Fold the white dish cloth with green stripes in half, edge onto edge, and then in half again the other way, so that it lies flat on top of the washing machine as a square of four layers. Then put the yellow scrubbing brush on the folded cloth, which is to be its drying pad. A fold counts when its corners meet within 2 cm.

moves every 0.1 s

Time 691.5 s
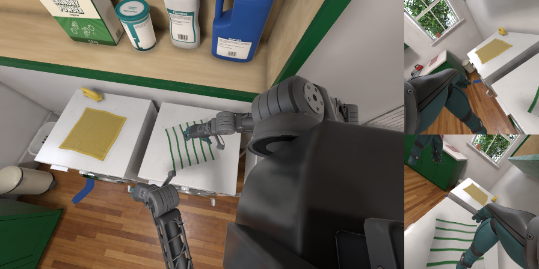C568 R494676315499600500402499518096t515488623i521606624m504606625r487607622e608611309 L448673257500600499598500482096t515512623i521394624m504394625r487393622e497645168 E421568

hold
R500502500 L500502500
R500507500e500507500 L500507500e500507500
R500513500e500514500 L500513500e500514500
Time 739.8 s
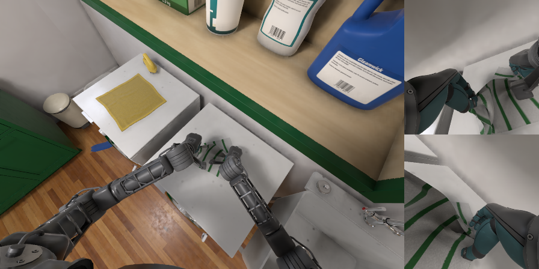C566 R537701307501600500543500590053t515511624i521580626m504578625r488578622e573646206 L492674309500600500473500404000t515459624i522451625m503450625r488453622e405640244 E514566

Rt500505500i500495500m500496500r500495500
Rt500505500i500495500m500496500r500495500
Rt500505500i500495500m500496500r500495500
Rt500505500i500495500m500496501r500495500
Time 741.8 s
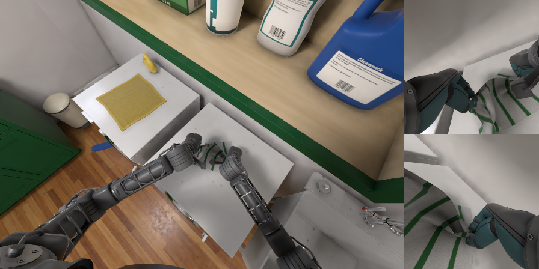C566 R537701307500600500543500590001t515536625i521553626m504553625r487548622e573645206 L492674309500600500473500404000t515459624i522451625m503450625r488453622e405640244 E514566

R500506497i500494499m500495500
Rt500504499i500496499m500499500
Rt501512497i499494498m500497499
Rt502519494i498490496m500495498
Rt502522492i498488495m500494497
hold
Rm501494497
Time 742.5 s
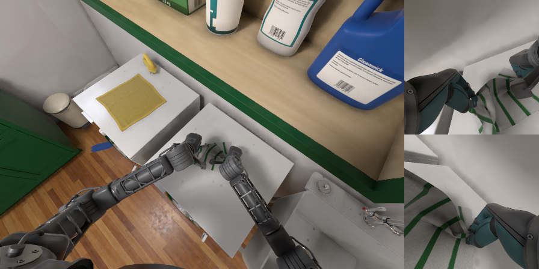C566 R536701307500600500543500590000t514537625i520551626m504551626r488547622e573645206 L492674309500600500473500404000t515459624i522451625m503450625r488453622e405640244 E514566

hold
R501505497
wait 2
R503496495500497500500 L499497503
R507488493500494500500 L498494506
R514482491501493500500 L498493508500499501500
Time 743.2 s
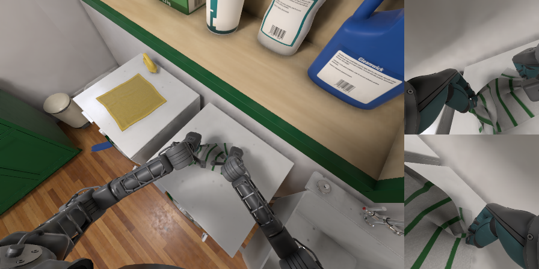C566 R538698305500600499540501592000t514537625i520551626m504551626r488547622e576645204 L492672310500600500473500404000t515459624i522451625m503450625r488453622e405640245 E514566

R520481489501493500500 L498493509500498501500
R522484487500493500500 L498493509500498500500
R519487488500494500500 L498494507500498500500
R511492493500496500500 L498496505
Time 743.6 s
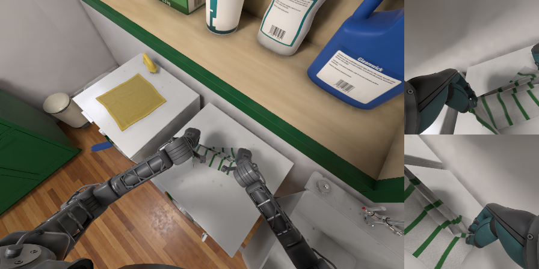C566 R546691301500600500530500595000t514537625i520551626m504551626r488547622e586642198 L491669314499600500475500403000t515459624i522451625m503450625r488453622e406639248 E514566

hold
hold
hold
hold
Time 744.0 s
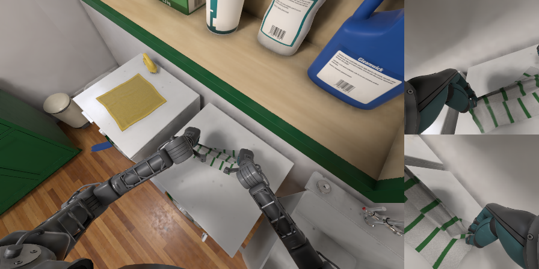C566 R547691300500600500529500596000t514537625i520551626m504551626r488547622e588641197 L491669314499600500475500403000t515458624i522451625m503450625r488453622e406639248 E514566

hold
hold
hold
hold
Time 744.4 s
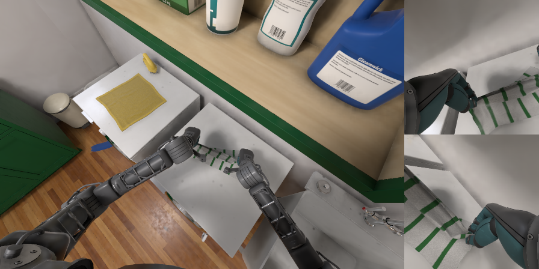C566 R547691300500600500529500596000t514537625i520551626m504551626r488547622e588641197 L491669314499600500475500403000t515458624i522451625m503450625r488453622e406639248 E514566

hold
hold
R501500501 L500500501
R503493505500499500500 L501498505
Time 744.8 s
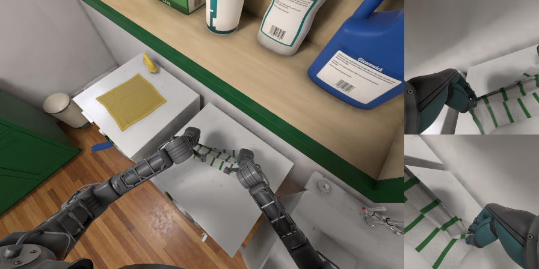C566 R547690300500600500529500596000t514537625i520551626m504551626r488547622e588641198 L491669314499600500475500403000t515458624i522451625m503450625r488453622e407639248 E514566

R504485509500498500500 L501495509
R505478514500497500500 L503492514501499499500
R505475517e507495518 L503490517
R505474519500498500500 L504490518
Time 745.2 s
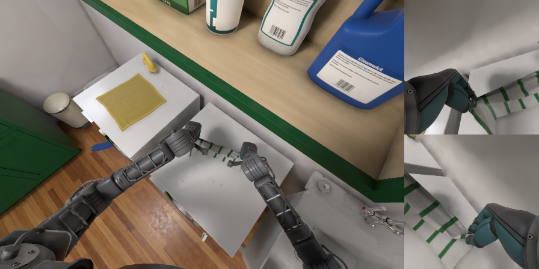C566 R549681306500600500526500597000t514537625i520551626m504551626r488547622e590640203 L492666320500600501476501403000t515458624i522451625m503450625r488453622e409639251 E514566

R505475518 L505491517
R504480515 L504493514
R503486511 L502495510
R501493506 L501497506
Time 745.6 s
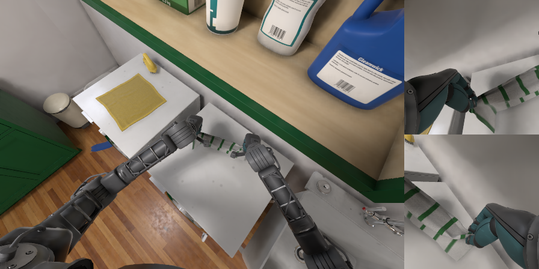C566 R551673312500600500525500597000t514537625i520551626m504551626r488547622e590639209 L493663326500600501476501403000t515458624i522451625m503450625r488453622e412638255 E514566

R500499500 L500499500
R498504491503500499500 L498504491503500499500
R496508482506500498500 L495509481506500499500
R493513473509500497500 L492514470509500498500
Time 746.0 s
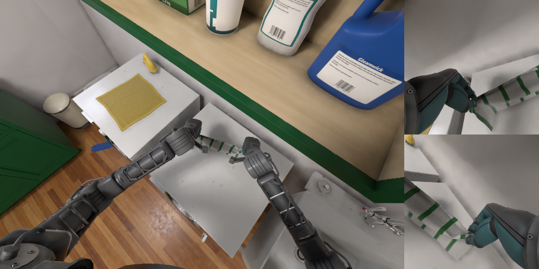C566 R549675307502600506525494597000t514537625i520551626m504551626r488547622e591639205 L492665321501600506476507403000t515458624i522451625m503450625r488453622e410639252 E514566

R491515469511500497500 L490516464511500497500
R491517466512500497500 L489519461512500497500e469499462
R491519466512500497500 L490521461513500497500e471496462
R492520468513500497500 L491523463513500497500
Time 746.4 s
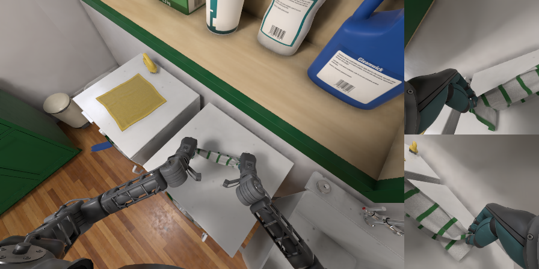C566 R546682294506597523524476594000t514537625i520551626m504551626r488547622e592639188 L488673306506597525477525406000t515458624i522451625m503450625r488453622e398639236 E514566

R492521469513500496500 L491525463512500497500
R492521471512500496500 L490526464512500497500
R493521473512500497500e495496472 L490527465512500497500
R493520475512500497500 L491528467512500497500e490493471
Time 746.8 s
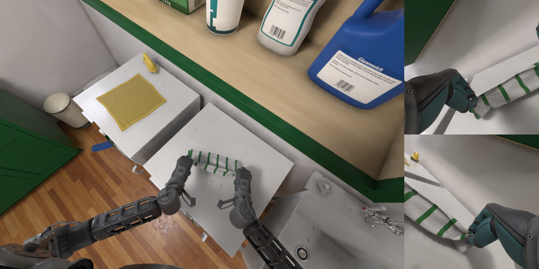C566 R543691283510591540523458588000t514537625i520551626m504552626r488547622e590638173 L485684291510591541479542412000t515458624i522451625m503450625r488453622e391637220 E514566

R494519475512500496500 L492530468512500497500e494495476
R494518477512499496500 L492531469512500497500e498497480
R494516479512499497500 L492530471512500497500
R496513484510500498500 L495524477510500497500
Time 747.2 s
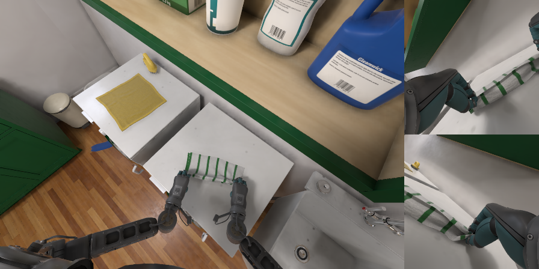C566 R541698274514582555520443580000t514537625i520551626m504552626r488547622e587637166 L482696279514582556481558421000t515458624i522451625m503450625r488453622e389635211 E514566

R497509489508500498500 L496519483507500498500
R498505494 L497510491504500499500
L499504497
R500502499500500500500
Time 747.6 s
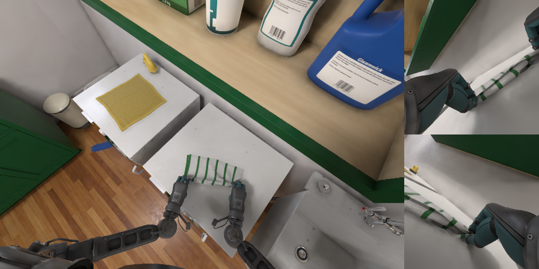C566 R540700272515579560519438576000t514538625i520552626m504552626r488547622e586637165 L481700276515579560481562424000t515458624i522451625m503450625r488453622e390636209 E514566

hold
hold
R500500500 L500498500t502485494i498509496
Rt502511496i500496498m500500498r499507501 L500497500t501494497i499501499m501498499r499493501
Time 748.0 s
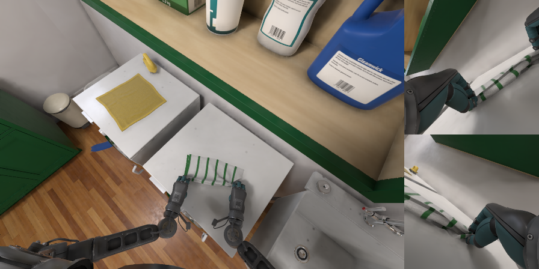C566 R540700272515579560519438576000t514537625i520552626m504552626r487547622e586637165 L481699276515579560481562424000t515458624i521450625m503450625r488452622e390636209 E514566

R500499500t501494499i501511500m500513500r499517501 Lt500510500i501486501m501485500r499484501
R501498500t501481500i501520501m500518500r500525500 L499498500t500523501i501478501m501479501r499475500
R501497500t501479500i500523499m501521499r500519500 L500498500m500484500r500481500
R500497498t500483500i500516499m500514499r501509499 L500497499t500516501i499485500m500487500r501490499
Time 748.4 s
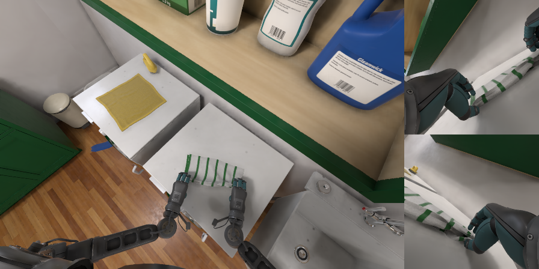C566 R541698272515579560519438576030t516527624i521572626m504571625r487571622e586637165 L481698276515579560481562424030t515475624i522430626m504431625r487429622e390635209 E514566

R497497488t499485500i500506499m500507499r501506499 L498496492t500509500r501494499
R495496478499500500500t499487500m500502500 L496493485t500508500
R496492476496496500500t499488500r500504500 L495489486497504502500
R501488480492492500500 L495485493493509504500t500501500
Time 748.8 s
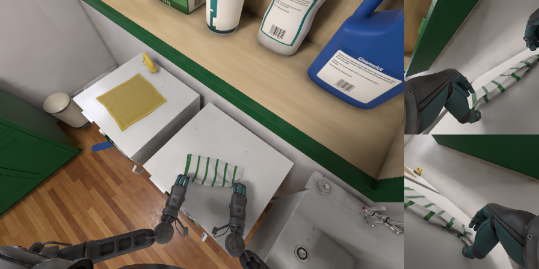C566 R539696265514580558518440578045t515515624i521575625m504576625r488575622e589634161 L480695272515580558479560423043t515483624i521425626m504425625r487425621e387633208 E514566

R506485491489488500500t500498501 L495485501491512505500t500499500
R508485497488487501500t500505501 L496486505490513505500t500498500
R510485501488486501500t501506501 L497487508489514505500
R510486502488486501500t500505500 L498486509489514505500
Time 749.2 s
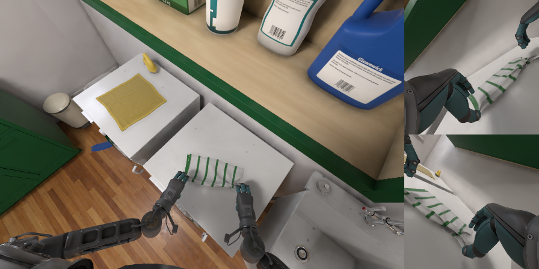C566 R542690262503590543500457590044t515516625i521575625m504576625r487576622e602625160 L478689272519590540458544421042t515482624i521425626m504425625r487424621e376625214 E514566

R509486503488486501500 L498487509489514505500
R508487501488487501500 L498488508490513505500
R507489501490489500500t500501500 L498490506492511504500
R505492500493492500500 L499492504494508503500
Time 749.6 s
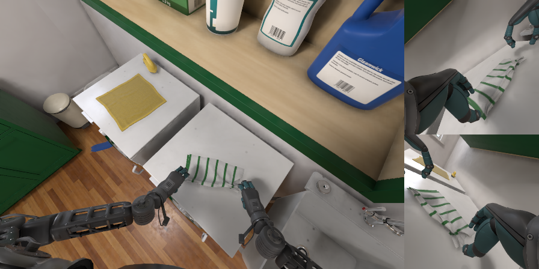C566 R545685262496596529484471594042t515518624i521575625m504576625r487576622e616615168 L477685275518595525442530425042t515482624i521425626m504425625r487424621e370618226 E514566

R502496499496496501500 L499496502496504502500
hold
hold
hold
hold
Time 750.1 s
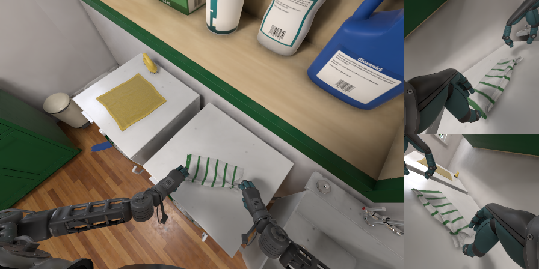C566 R546684262495596527482473594042t515518624i521575625m504576625r487576622e618613170 L477684275517596522440528425042t515482624i521425626m504425625r487424621e369616230 E514566

Re493505490
Re484510479
Re477513472
Re473513471
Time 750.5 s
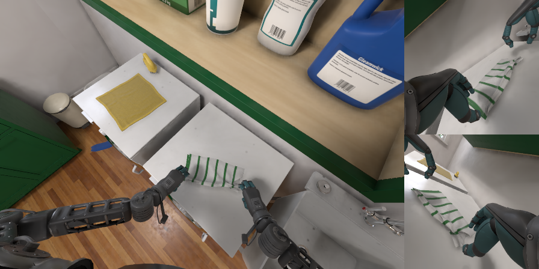C566 R545684262495596527482473595042t515518624i521575625m504576625r487576622e613616163 L477684275517596522440528425042t515482624i521425626m504425625r487424621e369616230 E514566

R501500500500500499500e470512472
Re468512473
Re467512475
Re466511477
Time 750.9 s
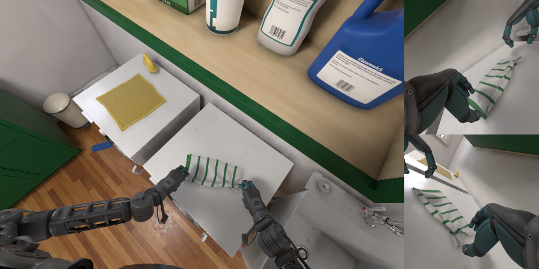C566 R546684262495596527482473595042t515518624i521575625m504576625r487576622e600621151 L477684275517596522440528425042t515482624i521425626m504425625r487424621e369616230 E514566

R500500500e464509479
Re463509482
Re463508484
Re462507486
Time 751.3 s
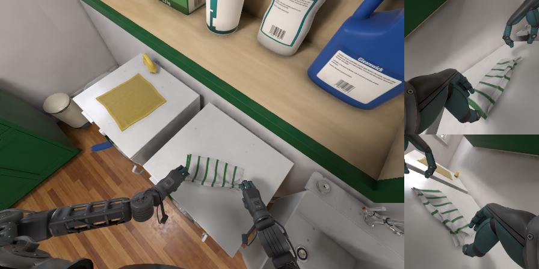C566 R546684262495596527482473594042t515518624i521575625m504576625r487576622e585625143 L477684275517596522440528425042t515482624i521425626m504425625r487424621e369616230 E514566

R500500500e461506488
Re467505491
hold
R501500500
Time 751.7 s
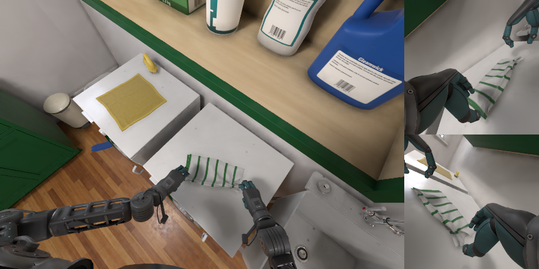C566 R546684262495596527482473594042t515518624i521575625m504576625r487576622e573626140 L477684275517596522440528425042t515482624i521425626m504425625r487424621e369616230 E514566

hold
hold
R496500507498495499500 L504500500499505502500
R492500514497490498500 L509500501498511503500
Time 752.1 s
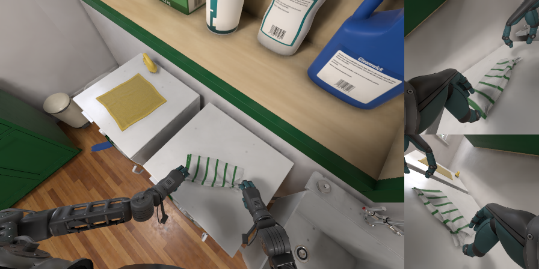C566 R545685262495597526479474594042t515518624i521575625m504576625r487576622e575627141 L478684275517596521438527426042t515482624i521425626m504425625r487424621e369616231 E514566

R491499523496486498500 L514499504498515504500
R488499524495483498500 L515499502498517505500
R487499526494482497500e534513551 L516499501497518506500
R487499526494482496500e527511552 L517499502497519506500
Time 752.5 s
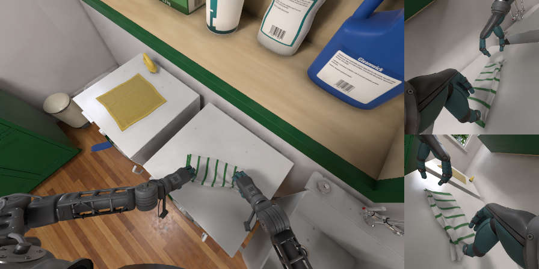C566 R540685272494598518457482588042t515518624i521575625m504576625r487576622e589633159 L484684275514598514420519443042t515482624i521425626m504425625r487424621e371616242 E514566

R486499526494481497500e523509554 L516499503497519506500
R487499526495481497500 L517500502497519505500
R487500526495481497500 L517500501496518505500
R485500525495481497500 L517501500497518506500
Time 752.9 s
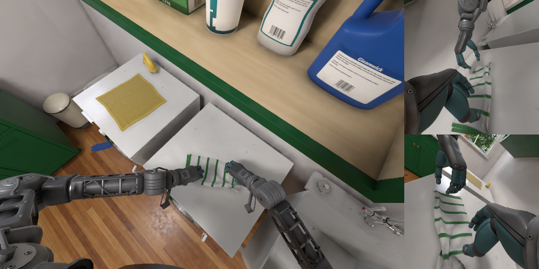C566 R535684282496600509434491574042t515518624i521575625m504576625r487576622e596636182 L490684276508599506406510466042t515482624i521425626m504425625r487424621e377615255 E514566

R484502523495481498500 L518503500497519505500
R483505521496481498500 L520505499497519505500
R480508519497481498500 L522508498498519504500
R478510517497481498500 L523511496499520503500
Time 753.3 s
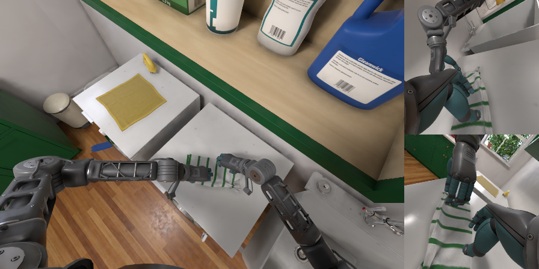C566 R528686290499600502417498556042t515518624i521575625m504576625r487576622e595637202 L497686275502600502401502489042t515482624i521425626m504425625r487424621e387615268 E514566

R476514514498481499500 L524514495499519502500
R476516511499482500500 L525516495499518501500
R479516507499485500500 L522515495500515501500
R484513504500489500500 L517512495500511500500
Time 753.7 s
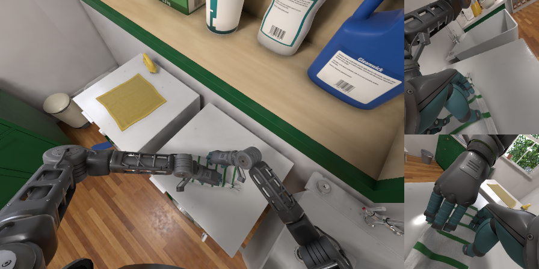C566 R518693296500600499404500529042t515518624i521575625m504576625r487576622e588638215 L508693273500600500402500519042t515482624i521425626m504425625r487424621e400617277 E514566

R491507502500494500500 L509507497500506500500
hold
R500500500
hold
R500501500t500501500i500499500r500499500 L500501500i500502499r500501500
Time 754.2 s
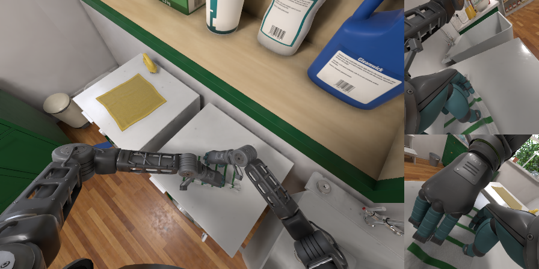C566 R515695296500600499403501524042t515518624i521575625m504576625r487576622e586638218 L511695273500600500403500524042t515482624i521425626m504425625r487424621e403617278 E514566

R500506501501501500500t500506499i500497499m500499500 L500507500t500495500i500504499m500501500
R499512501t500501500i500499500m500501500 L500512500500499500500t500500501i500501500m500500501
R499514500501501500500t500506499i500496500m500498500 L500513499t500495500i500503500m500502500r500506500
R500511500t500498500i500501500 L500511500t500501500i500499500m500501500r500501500
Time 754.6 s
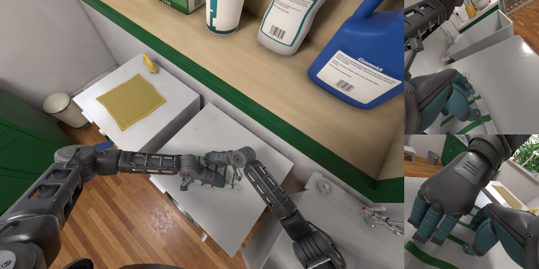C566 R515698296500600500403500525038t515521624i521573625m504576625r488575622e585639217 L510698273499600500403499524039t515480625i521427625m504425626r487425621e404619277 E514566

R500508500i500501500 L501509500r500499500
R500507500 L500508500
R500506500 L500506500
R501506499t500499501m500501501 L499505500
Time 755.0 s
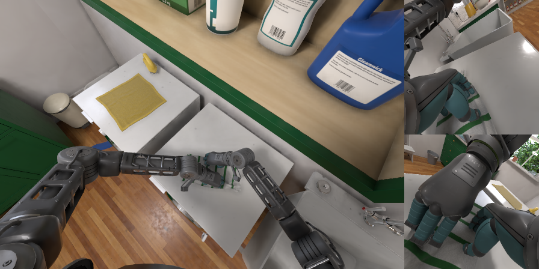C566 R515701297500600501403500526038t515520624i521573625m504573624r488575622e584639217 L511701273500600500403500524039t515480624i521427625m504427625r487426622e405620276 E514566

L499504500
hold
Rm500502501 Lm500499500
Li501499501
Ri500502501 Lt499499500
Rt498499500m499503501
